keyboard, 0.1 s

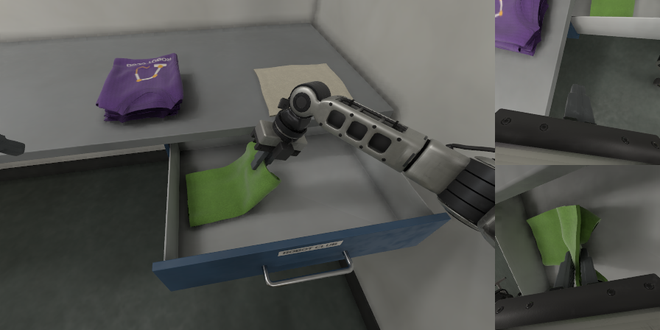R 28 443 390, -43 90 2, 88 41 22, 11. L -406 291 294, 31 85 43, 18 39 -90, 0. Base. Head 0 49. Camera 1202, 0 75 66, 100 0 0

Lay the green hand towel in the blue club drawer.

R> d4 f3 w1 x5
